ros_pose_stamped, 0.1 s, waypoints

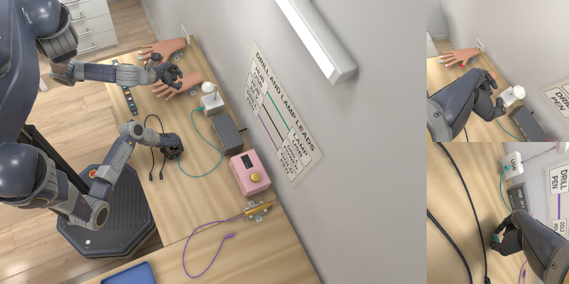R 388 48 815, 23 -41 -88, 85 53 -3, 10, tips 15 29 125, 15 64 125, 6 44 74, -10 41 66, -21 39 60. L 430 251 1021, 77 -20 -61, -5 -97 25, 12, tips 17 -28 107, 17 -66 107, 6 -44 75, -10 -40 66, -21 -39 60. Base. Camera 426 -469 2069, 9 41 -91, 100 -7 6
right_pose: {position: {x: 0.3876, y: 0.0476, z: 0.8149}, orientation: {x: 0.469, y: 0.849, z: -0.129, w: 0.204}}
right_gripper: {position: 0.0097}
right_thumb: {thumb_x: 0.0154, thumb_y: 0.0290, thumb_z: 0.1246}
right_index: {index_x: 0.0153, index_y: 0.0637, index_z: 0.1252}
right_middle: {middle_x: 0.0064, middle_y: 0.0436, middle_z: 0.0739}
right_ring: {ring_x: -0.0097, ring_y: 0.0406, ring_z: 0.0662}
right_little: {little_x: -0.0214, little_y: 0.0390, little_z: 0.0597}
left_pose: {position: {x: 0.4298, y: 0.2505, z: 1.0213}, orientation: {x: 0.896, y: 0.030, z: 0.425, w: 0.128}}
left_gripper: {position: 0.0122}
left_thumb: {thumb_x: 0.0172, thumb_y: -0.0278, thumb_z: 0.1065}
left_index: {index_x: 0.0175, index_y: -0.0665, index_z: 0.1074}
left_middle: {middle_x: 0.0064, middle_y: -0.0436, middle_z: 0.0745}
left_ring: {ring_x: -0.0099, ring_y: -0.0401, ring_z: 0.0662}
left_little: {little_x: -0.0215, little_y: -0.0391, little_z: 0.0602}
base: {forward: 0.0000, left: 0.0000, turn_left: 0.000}

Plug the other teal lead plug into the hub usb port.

right_pose: {position: {x: 0.3868, y: 0.0466, z: 0.8127}, orientation: {x: 0.468, y: 0.850, z: -0.132, w: 0.203}}
right_gripper: {position: 0.0000}
right_thumb: {thumb_x: 0.0154, thumb_y: 0.0379, thumb_z: 0.1247}
right_index: {index_x: 0.0162, index_y: 0.0571, index_z: 0.1256}
right_middle: {middle_x: 0.0063, middle_y: 0.0437, middle_z: 0.0737}
right_ring: {ring_x: -0.0097, ring_y: 0.0406, ring_z: 0.0663}
right_little: {little_x: -0.0208, little_y: 0.0393, little_z: 0.0580}
left_pose: {position: {x: 0.4300, y: 0.2505, z: 1.0213}, orientation: {x: 0.897, y: 0.037, z: 0.421, w: 0.126}}
left_gripper: {position: 0.0120}
left_thumb: {thumb_x: 0.0170, thumb_y: -0.0281, thumb_z: 0.1057}
left_middle: {middle_x: 0.0063, middle_y: -0.0438, middle_z: 0.0740}
left_ring: {ring_x: -0.0099, ring_y: -0.0401, ring_z: 0.0663}
left_little: {little_x: -0.0215, little_y: -0.0391, little_z: 0.0600}
